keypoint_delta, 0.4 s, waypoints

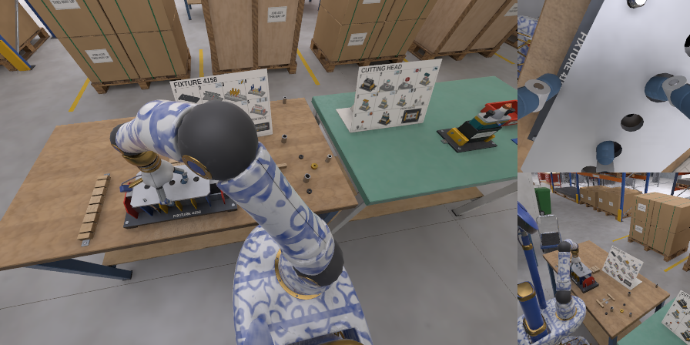R -300 576 309, 0 100 1, -18 -1 98, 78, tips 0 -50 146, 40 24 146, -38 24 146. Base. Camera 714, 0 83 55, 100 0 0

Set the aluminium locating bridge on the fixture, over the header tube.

R498500506499500504501500496t500503500i499499500m500499500 B500500500
